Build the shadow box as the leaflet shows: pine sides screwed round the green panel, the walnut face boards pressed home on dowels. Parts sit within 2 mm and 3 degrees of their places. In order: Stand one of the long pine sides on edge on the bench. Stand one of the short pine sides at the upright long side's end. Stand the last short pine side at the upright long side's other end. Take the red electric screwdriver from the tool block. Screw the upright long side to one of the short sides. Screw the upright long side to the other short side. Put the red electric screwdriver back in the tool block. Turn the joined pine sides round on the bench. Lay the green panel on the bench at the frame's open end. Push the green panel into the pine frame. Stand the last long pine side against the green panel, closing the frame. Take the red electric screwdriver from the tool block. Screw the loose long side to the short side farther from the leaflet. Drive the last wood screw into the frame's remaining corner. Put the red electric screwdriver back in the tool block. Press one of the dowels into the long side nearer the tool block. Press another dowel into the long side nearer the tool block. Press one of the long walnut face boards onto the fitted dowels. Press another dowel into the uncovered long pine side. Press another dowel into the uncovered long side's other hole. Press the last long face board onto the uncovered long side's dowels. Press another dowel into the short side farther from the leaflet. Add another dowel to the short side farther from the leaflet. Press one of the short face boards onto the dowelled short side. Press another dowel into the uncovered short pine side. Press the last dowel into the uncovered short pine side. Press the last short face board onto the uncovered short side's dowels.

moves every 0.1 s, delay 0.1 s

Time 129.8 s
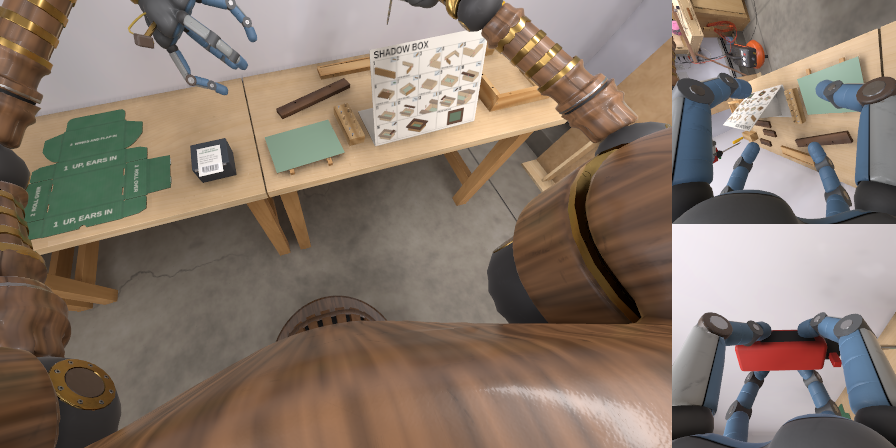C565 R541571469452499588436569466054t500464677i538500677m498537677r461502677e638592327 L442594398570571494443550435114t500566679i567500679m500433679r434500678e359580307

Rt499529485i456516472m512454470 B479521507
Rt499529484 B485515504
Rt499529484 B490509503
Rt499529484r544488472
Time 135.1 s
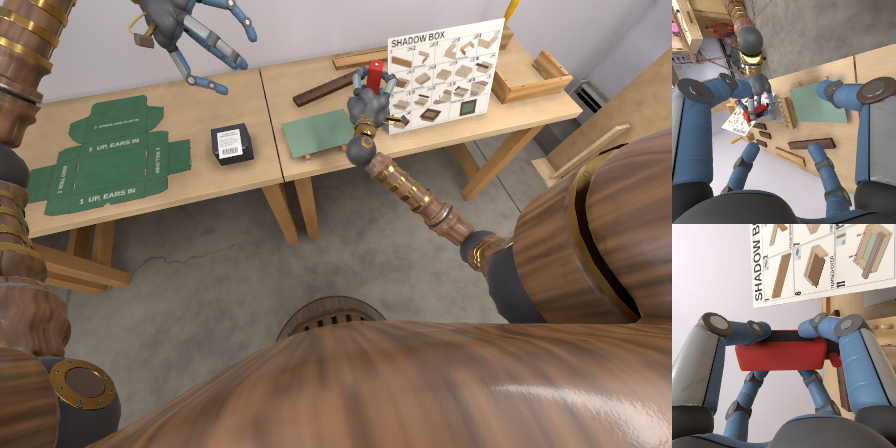C565 R531635436519501598428569513054t500463677i538500677m498537677r461501677e596657303 L441594398570571494443550435114t500566679i567500679m500433679r434500678e360580310

Rt497528485
Rt497528485
Rt497528485
R500500499t497528485
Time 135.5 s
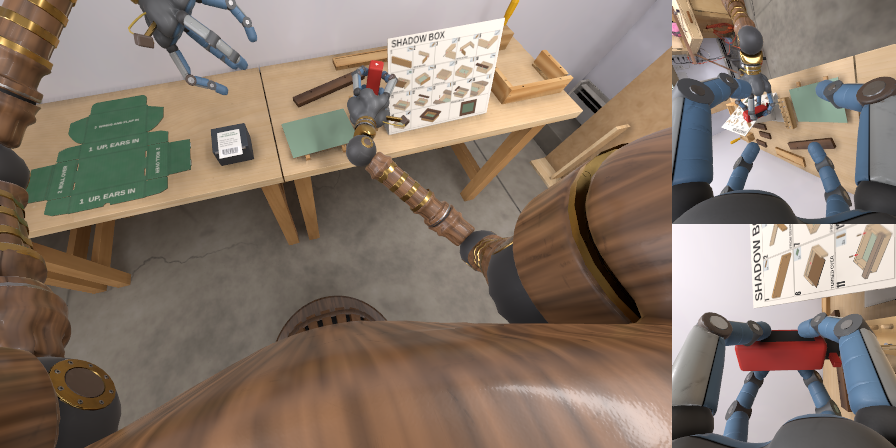C565 R531635436519501598428569513054t500464677i538500677m498537677r461501677e596657303 L441594398570571494443550435114t500566679i567500679m500433679r434500678e361580310

R500498498t497528485
R500495498t497528485
R500492499t497528485m519455469
R500488499t497528485
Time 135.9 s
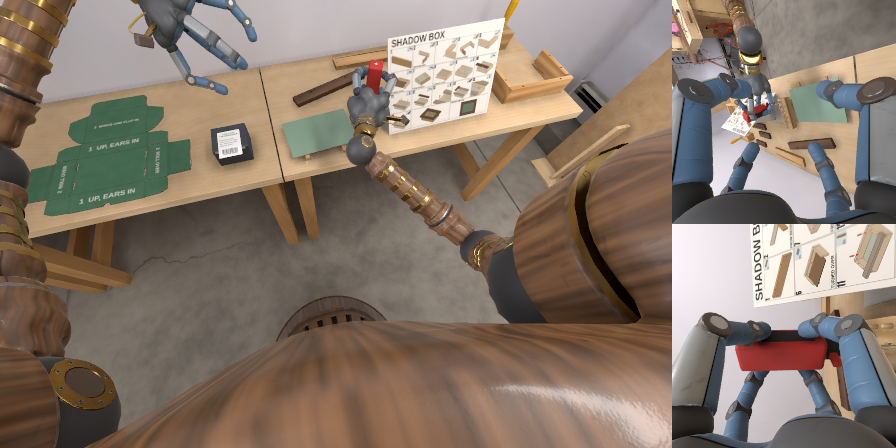C565 R530633436519502598428569513054t500464677i538500677m499537677r461501677e596657303 L441594398570571494443550435114t500566679i567500679m500433679r434500678e360580309

R501485498t497528485
R501483498t497528485m520455469
R500481498t497528485
R500482499t497528485
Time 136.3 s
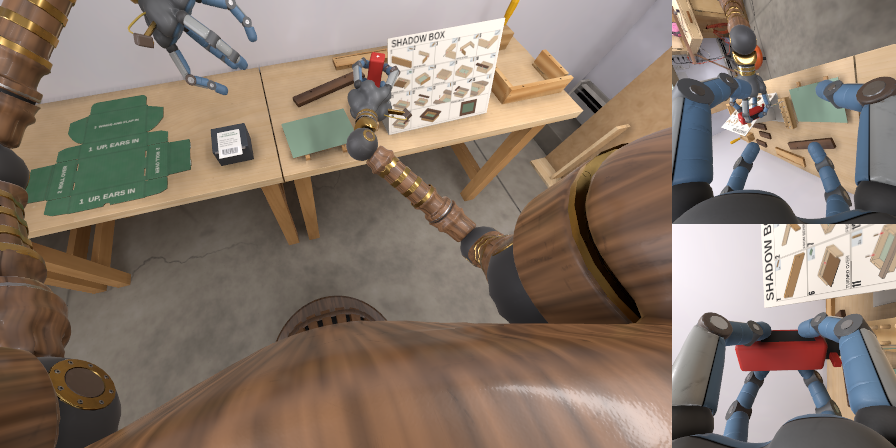C565 R530627436519502598428569513054t500464677i538500677m499537677r461502677e596655306 L441594398570571494443550435114t500566679i567500679m500433679r434500678e360580309

R500485499t497528485
R500489499t497528486
Rt497528486
Rt497528485
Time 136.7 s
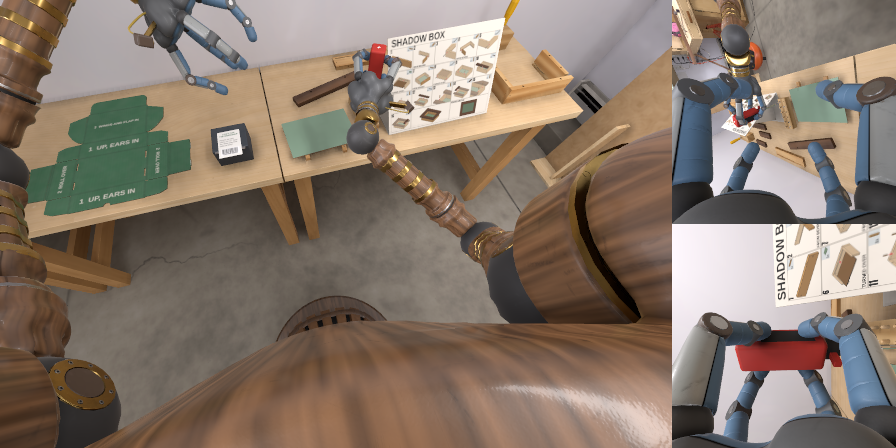C565 R530623436519502598428569513054t500464677i538500677m499537677r461501677e596654307 L441594398570571494443550435114t500566679i567500679m500433679r434500678e360580309

Rt497528485
Rt497528485
Rt497528485
Rt497528485m520455469
R501499499t497528485
Rt497528485
Rt497528485
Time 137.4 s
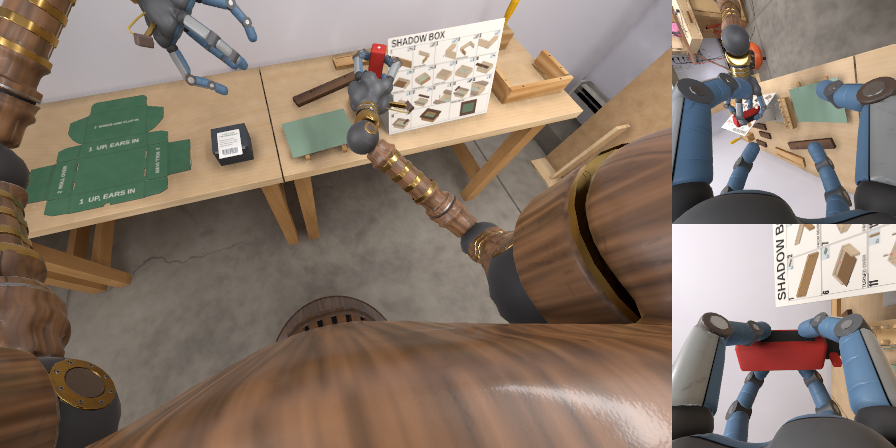C565 R531623436519502598428569513054t500464677i538500677m499537677r461501677e596654307 L441594398570571494443550435114t500566679i567500679m500433679r434500678e360580309

Rt497528485m521455469
Rt497528486
R500495499t497528485
R500483499t497528485
R500470498t497528485
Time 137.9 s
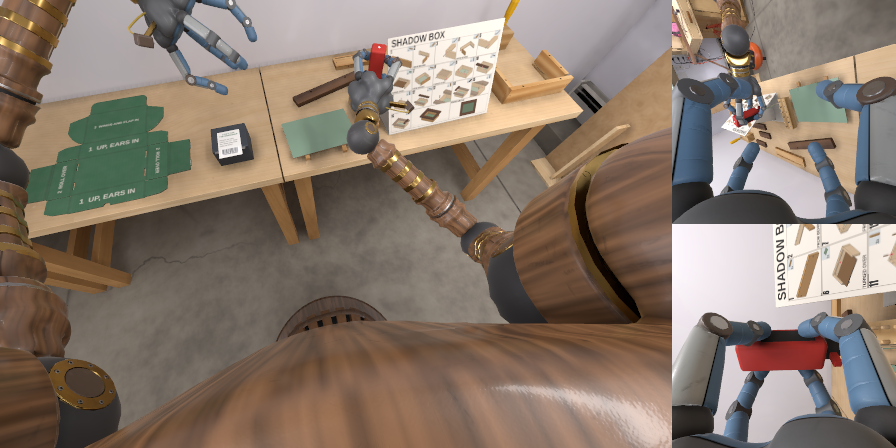C565 R531622436519502598428569513054t500464677i538500677m499537677r461502677e596654308 L441594398570571494443550435114t500566679i567500679m500433679r434500678e360580309

R501456498t497528485
R500448498t497528485r544485472e503479532
R500444499t497528485e503475536
R500444499t497528485e501474536
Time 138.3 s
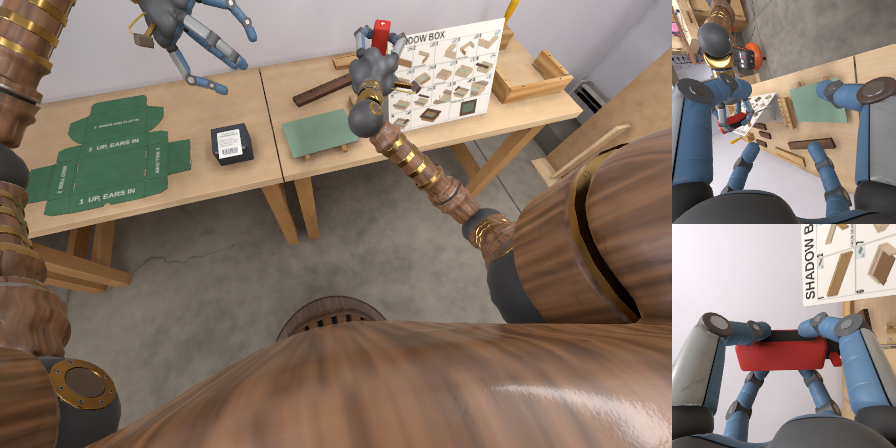C565 R531602436519502598428569512054t500464677i538500677m499537677r461501677e598646321 L441594398570571494443550435114t500566679i567500679m500433679r434500678e360580309

R500445499t497528485e499472536
R500447498t497528485
R500455498t497528485m521455468
R500466498t497528485
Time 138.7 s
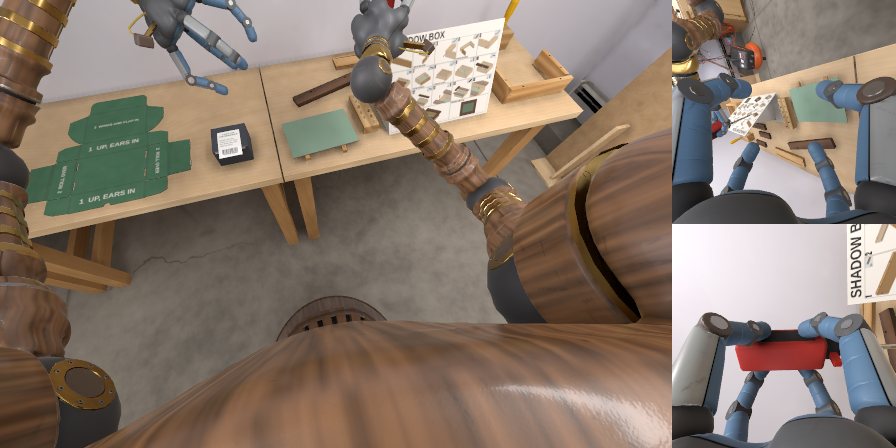C565 R531582436519502598428569512054t500464677i538500677m499537677r461501677e598637332 L442594398570571494443550435114t500566679i567500679m500433679r434500678e360580309

R500481499t497528485
Rt497528485
Rt497528485
Rt497528485
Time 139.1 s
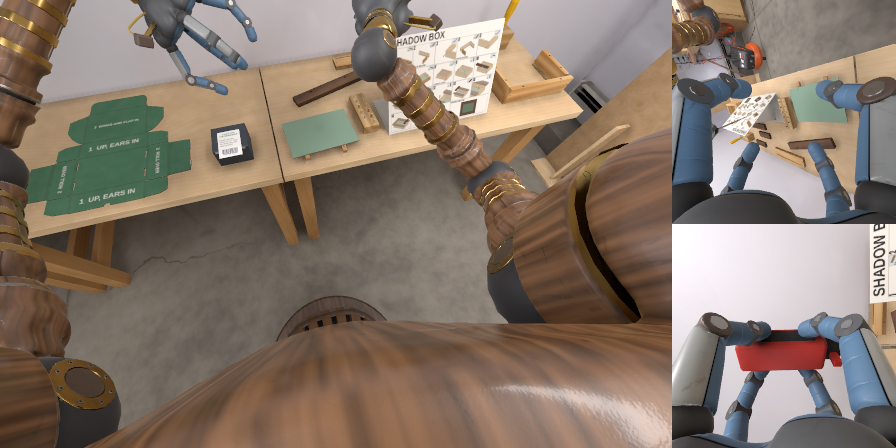C565 R530573436519502598428569512054t500464677i538500677m499537677r461501677e597631338 L442594398570571494443550435114t500566679i567500679m500433679r434500678e360580309

Rt497528485
Rt497528485 B501497500
Rt497528485 B502492499
Rt497528485 B504486498
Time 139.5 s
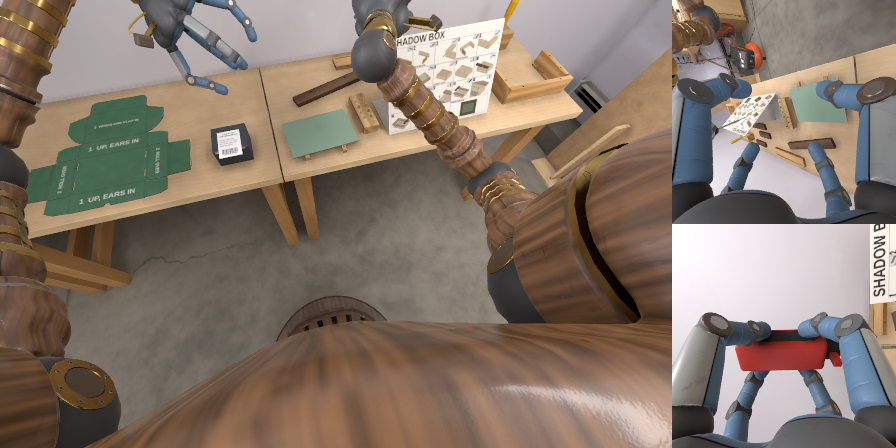C565 R531573436519502598428569513054t500464677i538500677m499537677r461501677e597631338 L442594398570571494443550435114t500566679i567500679m500433679r434500678e361580309

Rt497528485 B506481497
Rt497528485 B508476497
Rt497528485 B509472496
Rt497528485 B510467495
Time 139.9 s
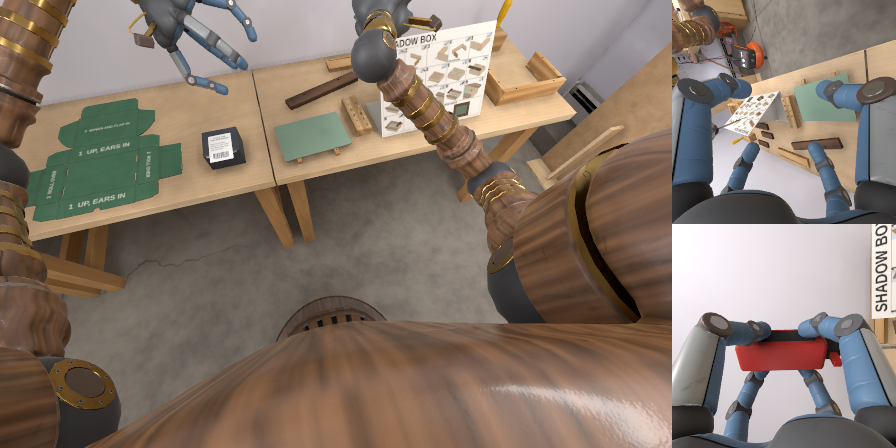C565 R531573436519502598428569513054t500464677i538500677m499537677r461501677e597631338 L442594398570571494443550435114t500566679i567500679m500433679r434500678e361580310

Rt497528485 B511462495
Rt497528485 B513458494
Rt497528485 B514454493
Rt497528485 B515450493
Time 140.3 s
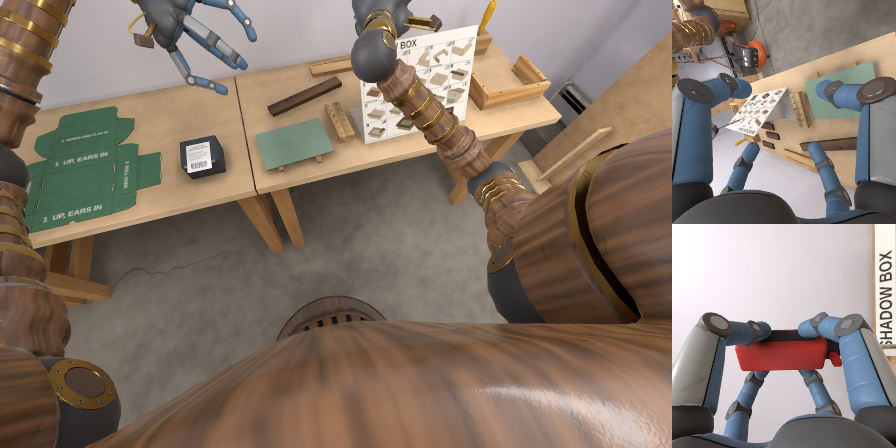C565 R531573436519502598428569513054t500464677i538500677m499537677r461501677e597631338 L442594398570571494443550435114t500566679i567500679m500433679r434500678e361580310

R502499499t497528485 B516446493
Rt497528485 B517443492
Rt497528485 B518440491
Rt497528485 B519437491
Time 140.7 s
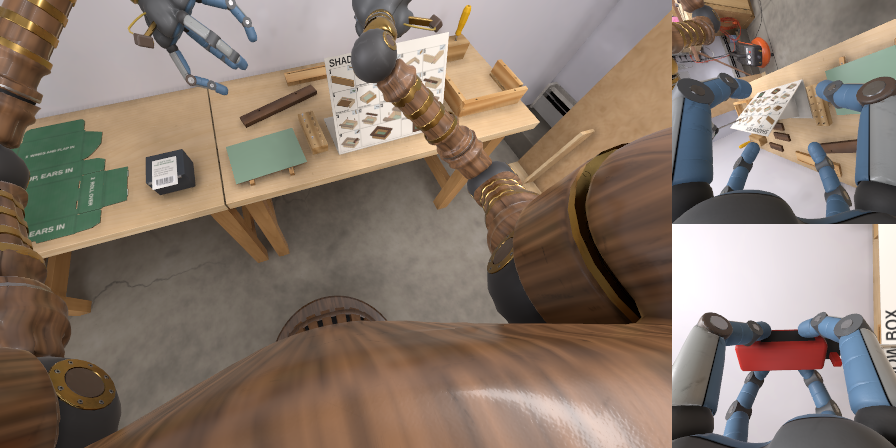C565 R531573436519502598428569513054t500464677i538500677m499537677r461501677e601631339 L442594398570571494443550435114t500566679i567500679m500433679r434500678e364580312

Rt497528485r544485471 B520435491
Rt497528485 B520434491
Rt497528485 B520433491
Rt497528485 B520431490
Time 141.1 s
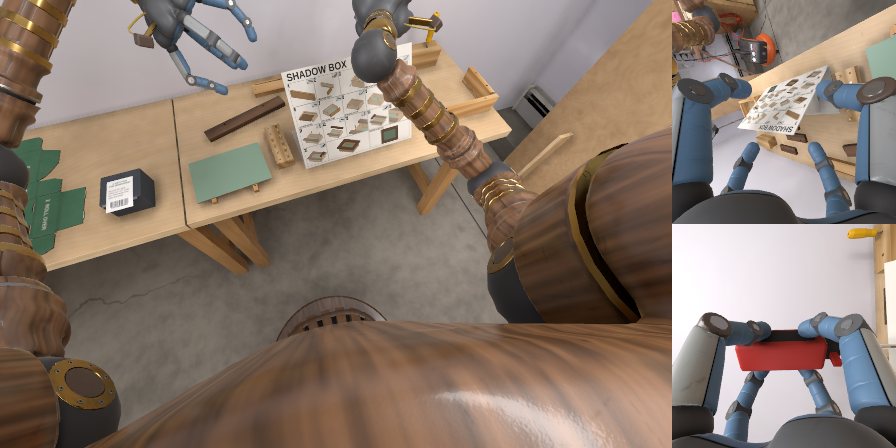C565 R531573436519502598428569513054t500464677i538500677m499537677r461501677e601631339 L442594398570571494443550435114t500566679i567500679m500433679r434500678e364580312

Rt497528485 B521430490
Rt497528485 B521430490
Rt497528485 B521430490
Rt497528485 B521431490
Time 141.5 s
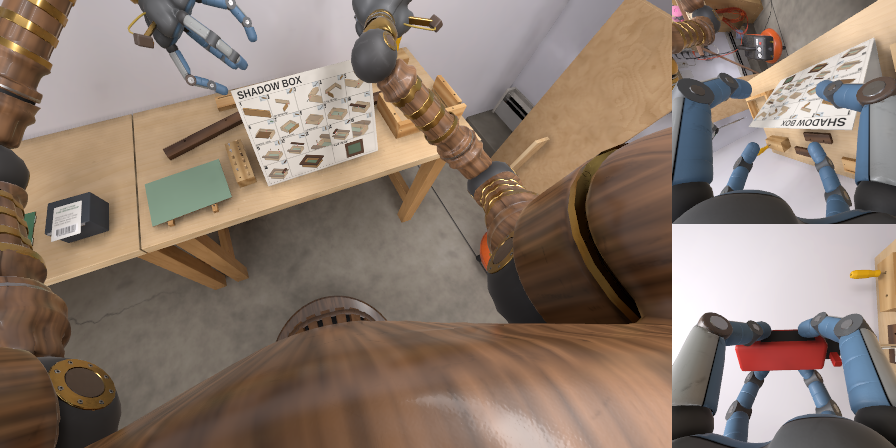C565 R531573436519502598428569513054t500464677i538500677m499537677r461501677e601631339 L441594398570571494443550435114t500566679i567500679m500433679r434500678e364580312

Rt497528485 B521432491
Rt497528485 B520433491
Rt497528485 B519435491
Rt497528485 B519437491
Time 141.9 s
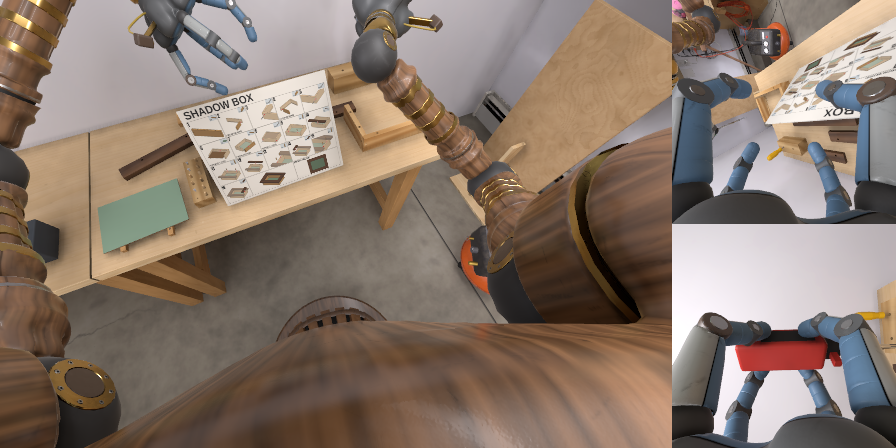C565 R531573435519502598428569513054t500464677i538500677m499537677r461501677e601631339 L442594398570571494443550435114t500566679i567500679m500433679r434500678e364580311

Rt497528485i455521470 B518439492
Rt497528485 B517442492
Rt497528485r544484471 B516446492
Rt497528485 B516449493
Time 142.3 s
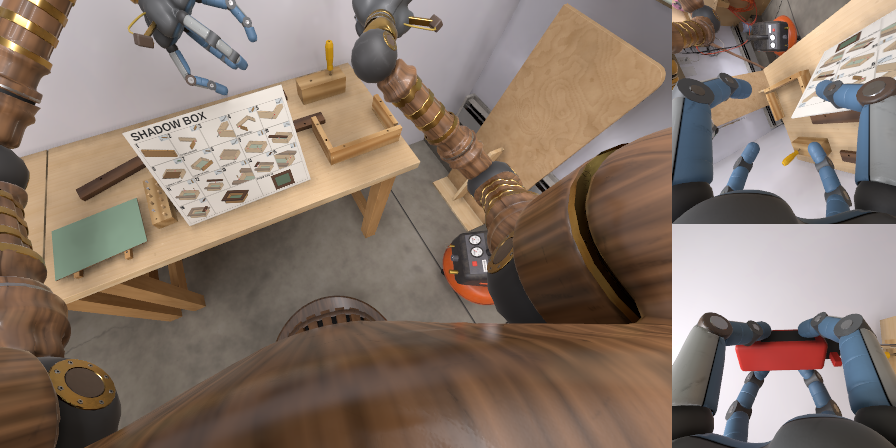C565 R531573435519502598428568513054t500464677i538500677m499537677r461502677e597631337 L441594398570571494443550435114t500566679i567500679m500433679r434500678e360580309

Rt497528485 B515453494
Rt497528485 B513457494
Rt497528485 B511461494
Rt497528485 B510465495
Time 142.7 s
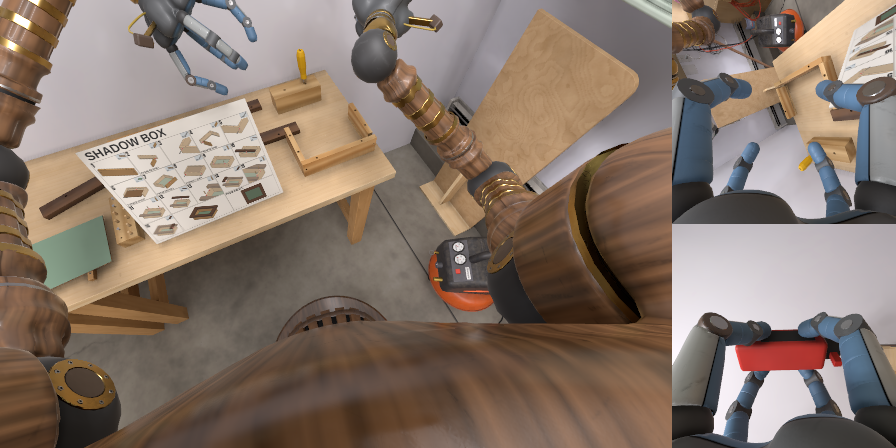C565 R530573435519502598428568513054t500464677i538500677m499537677r461501677e599631338 L441594398570571493443550435114t500566679i567500679m500433679r434500678e362579310

Rt497528485 B509470496
Rt497528485 B508476496
Rt497528485 B506481497
Rt497528485 B504485498
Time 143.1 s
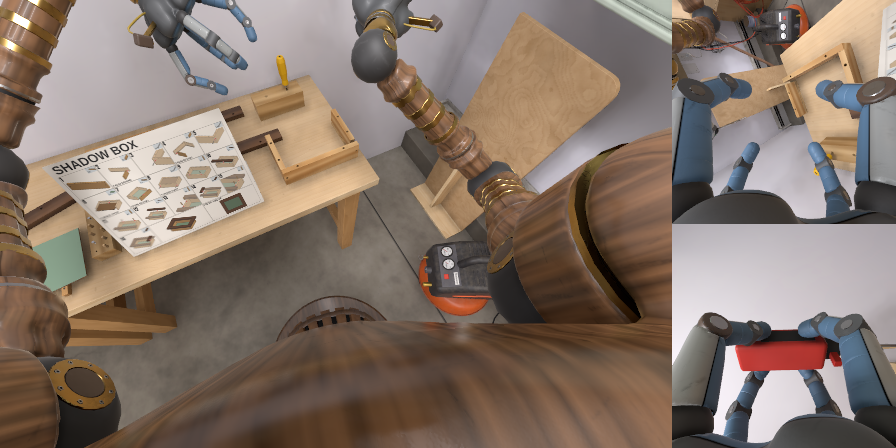C565 R530573435519502598428568513054t500464677i538500677m499537677r461501677e597631338 L441594398570571494443550435114t500566679i567500679m500433679r434500678e360580309

Rt497528485 B503490499
Rt497528485
Rt496528485
Rt496528485
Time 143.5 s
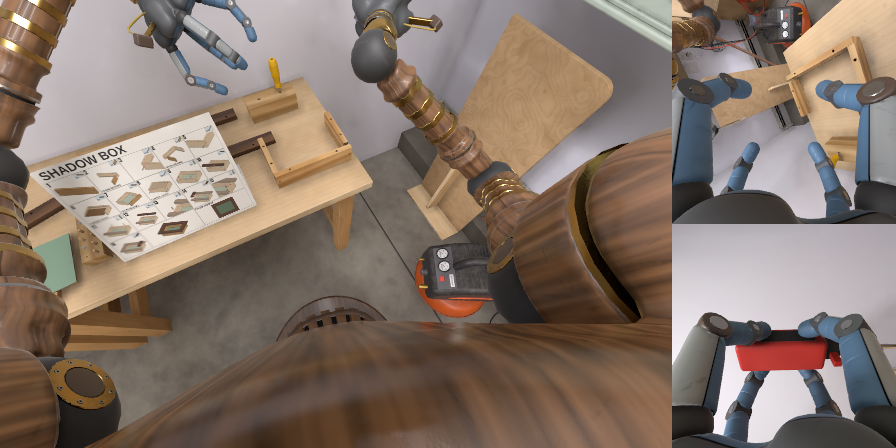C565 R530573435519502598428568513054t500464677i538500677m499537677r461501677e596631337 L441594398570571494443550435114t500566679i567500679m500433679r434500678e360580309

Rt496528485
Rt496528485
Rt496528485
Rt496528485
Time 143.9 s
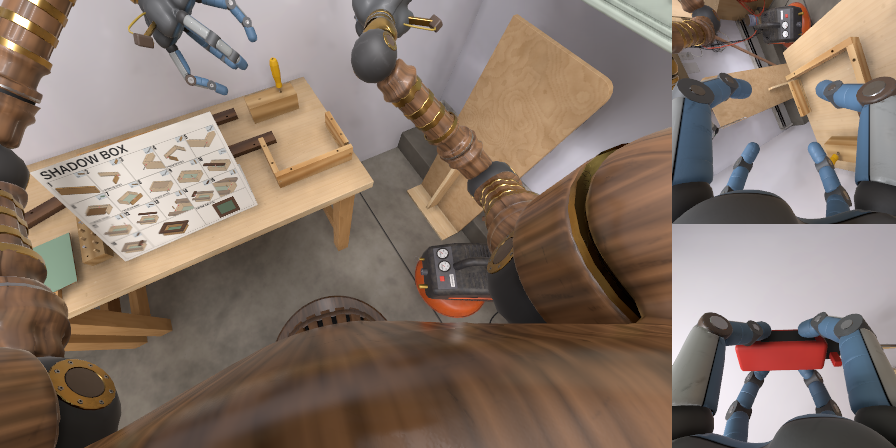C565 R531573436519502598428569513054t500464677i538500677m499537677r461501677e597631338 L442594398570571494443550435114t500566679i567500679m500433679r434500678e360580309

Rt496528485
Rt496528485
Rt496528485
Rt496528485 Lt500493500i493500500m500506500r505500501
Rt496528485 Lt500496503i495500501m500503502
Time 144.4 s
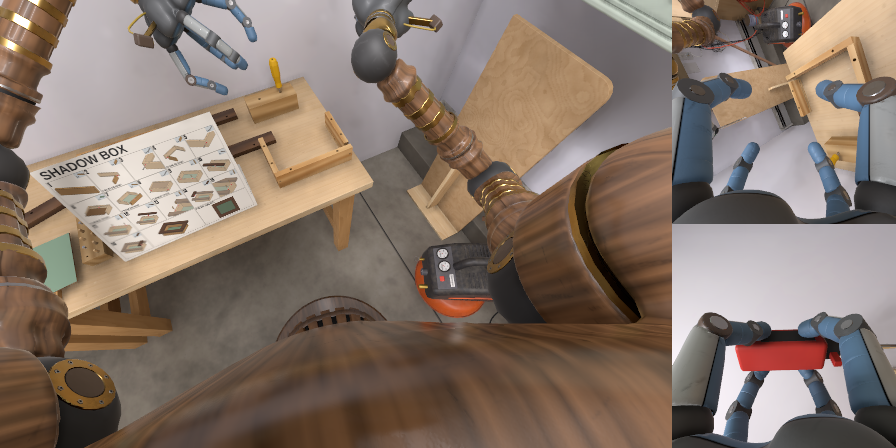C565 R531573436519502598428569513054t500464677i538500677m499537677r461501677e597631338 L442594398570571494443550435111t500565679i565500679m500434679r435500679e360580309

Rt496528485 Lt500496502i495500500m500503501r506500500
Rt496528485 Lt500496502i495500500m500503501r506500500
Rt496528485 Lt500496502i495500500m500503501r506500500
Rt496528485 Lt500496502i495500500m500503501
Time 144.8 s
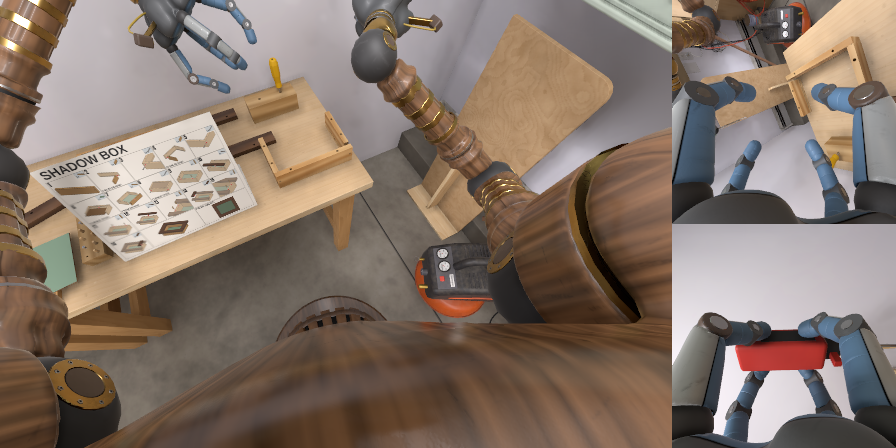C565 R531573436519502598428569513054t500464677i538500677m499537677r461501677e597631338 L442594398570571494443550435101t500559682i559500679m500438680r443500679e360580309

Rt496528485 Lt500495502i495500500m500503501
Rt496528485 Lt500493501i495500500m500503501
Rt496528485 Lt500492500i495500500m500503501
Rt496528485 Lt500491499i495500500m500503501
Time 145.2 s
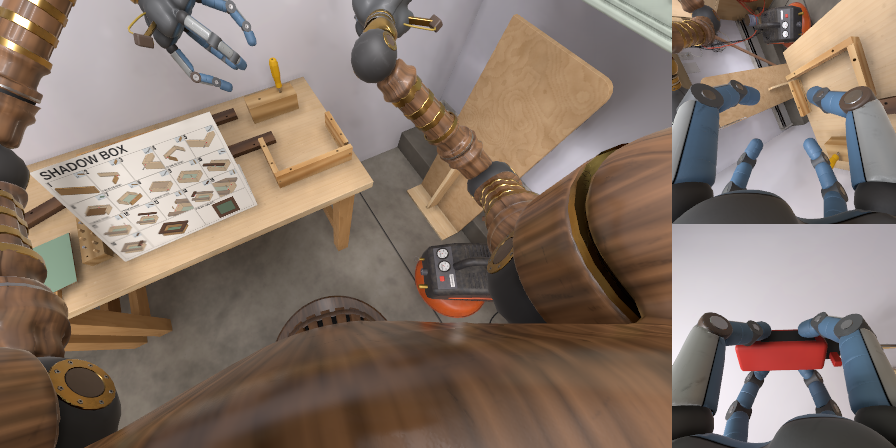C565 R531573436519502598428569513054t500464677i538500677m499537677r461501677e597631338 L442594398570571494443550435090t500551684i553500679m500441682r445500679e360580309

Rt496528485 Lt500490499i495500500m500503501
Rt496528485 Lt500491499i495500500m500503501
Rt496528485 Lt500491499i495500500m500503501
Rt496528485 Lt500491499i494500500m500503501
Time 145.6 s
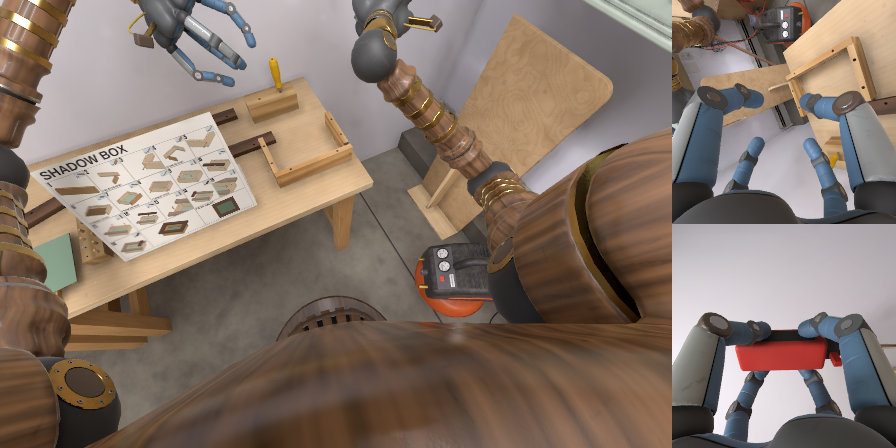C565 R531573436519502598428569513054t500464677i538500677m499537677r461501677e597631338 L442594398570571494443550435075t500539682i547500679m500445683r445500679e360580309

Rt496528485 Lt500491499m500503501
Rt496528485r544483471 Lt500490498m500504501
Rt496528485 L501499498t500490497m500505500
Rt496528485 Lm500506500
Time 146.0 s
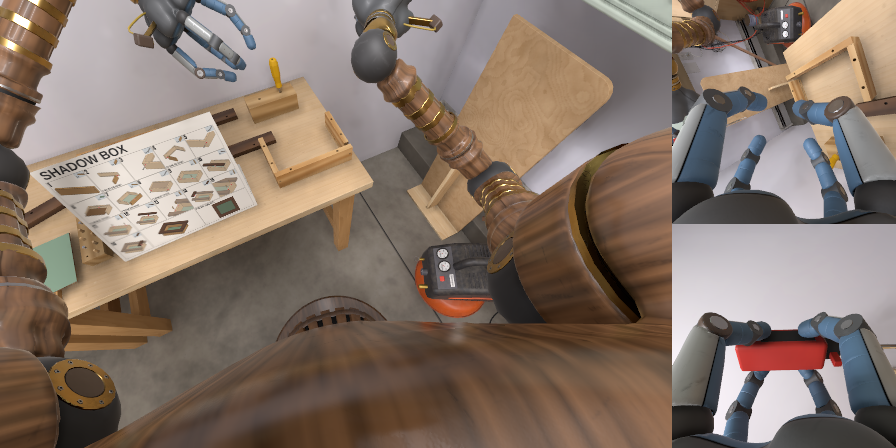C565 R531573436519502598428569513054t500464677i538500677m499537677r461501677e597631337 L442594398570571494443550435058t500526680i542500679m500449684r445500679e360580309

Rt496528485 Lt500496499m500506500
Rt496528485 Lm500506500
Rt496528485 L500499499m500506499
R501496503t496528485 L500498499500501501500m500507499
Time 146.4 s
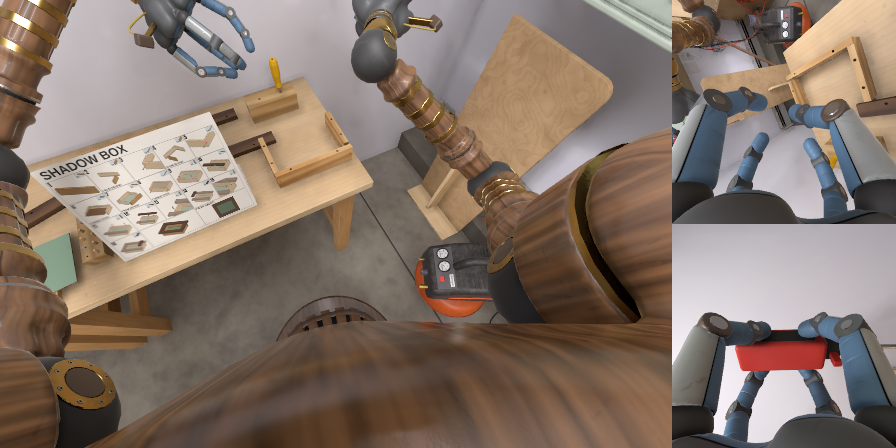C565 R531573436519502598428569513054t500464677i538500677m499537677r461501677e597631338 L442594398570571494443550435047t500522679i542500679m500456684r445500679e360580309

R502490514t496528485 L500498500499503505500m500507499
R503483524500500502500t496528485 L500499502498505509500m500506499
R502476531498501505500t496528485 L500499504497507513500m500506499
R498474528496502509500t496528485 L500498504497508515500m500506499
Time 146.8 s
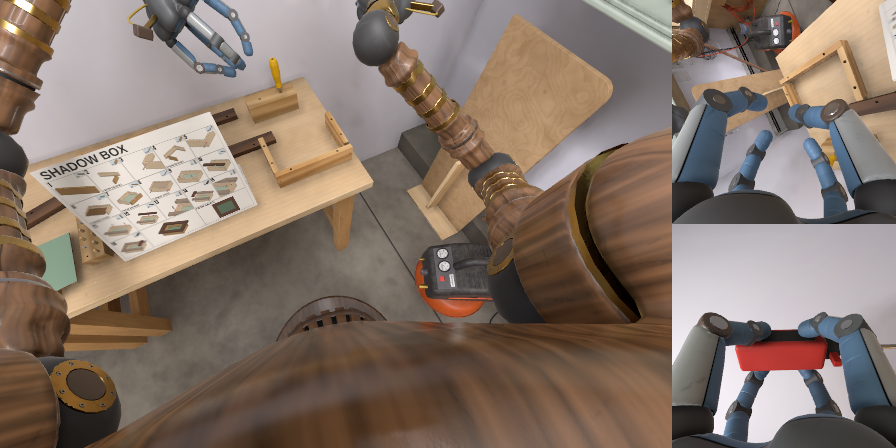C565 R532567446520504598426566513054t500463677i538500677m499537677r461501677e595625344 L441594399560579487433541438039t500522679i542500679m500464682r445500679e365572315

R493478512495503513500t496528485 L500498503497509516500m500506499
R489485494495504516500t496528485 L500500502497509516500m500506499e527467523
R487490482495504517500t496528485 L500503502498509516500m500507498
R487494476494504516500t496528485 L499510503498509516500m500507498e527467516
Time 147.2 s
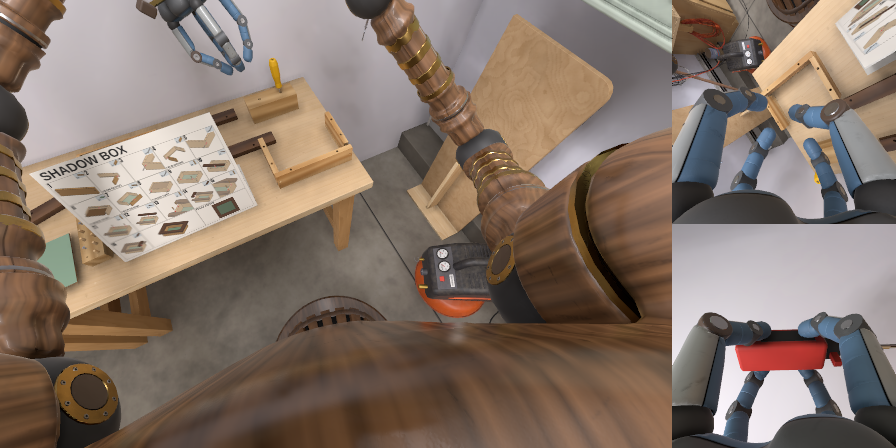C565 R529562447523515596415551512054t500463677i538500677m499537677r461501677e587620351 L440595400541588477419523445032t500522679i542500679m500470681r445500679e373562321

R486497475494505516500t496528485 L499524503497508515500m500506498e528471517
R486497475494505517500t496528485 L498535504498507513500e525489515
R485497474494505517500t496528485 L499545503499505509500e518510511
R486496476494505514500t496528485e465500507 L499545501500503506500e512519508
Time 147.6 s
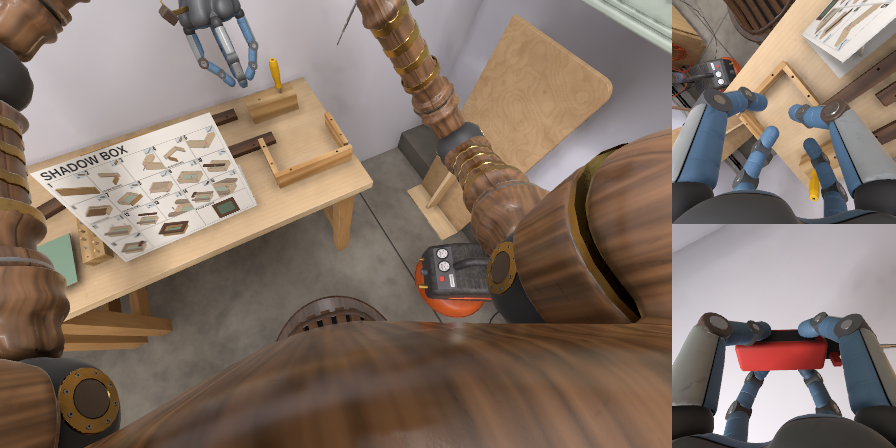C565 R522561435523531592405526515054t500463677i538500677m499537677r461501677e571617357 L439610402518594469410502456026t500522679i542500679m500477679r445500679e384553328

R489496482496504510500t496528485e452513498 L499534499e507517505
R492496486498503508500t496528485e441523488 L499523499
R494499487498503506500t496528485e437524484 L499519498
R494499488498503505500t496528485e441517484 L499519499500500500500
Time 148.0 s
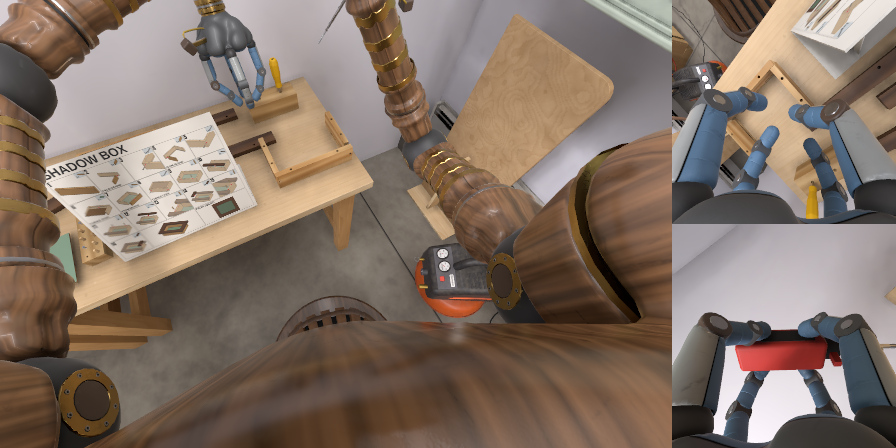C565 R519560429522539589402514518054t500463677i538500677m499537677r461501677e549624353 L439623403515594469410500457026t500522679i542500679m500477679r445500679e385559329

R494499488498504506500t496528485e445512484 L500520499
R494498487498504507500t496528485e445507482 L501522499
R493498486497504507500t496528485e445503481 L500524499
R493498485497505507500t496529485e448499481 L500525500
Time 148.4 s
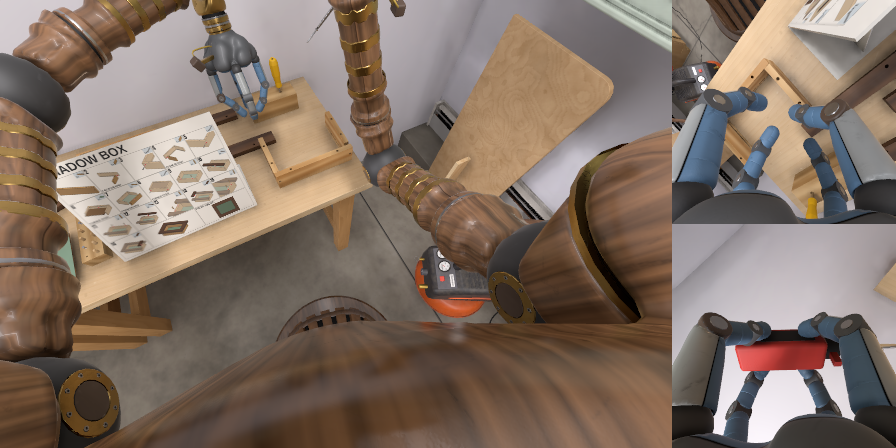C565 R516560424521546586402504521054t500463677i538500677m499537677r461501677e525627346 L439633403515594469410500457026t500522679i542500679m500477679r445500679e385564329

R492498484497505508500t496529485e449496481 L500527499
R492498483497506509500t496528485e448493479 L500529499
R491498481496507509500t496528485e448489477 L500530500
R490497479495507510500t496529485e447484476 L501532499
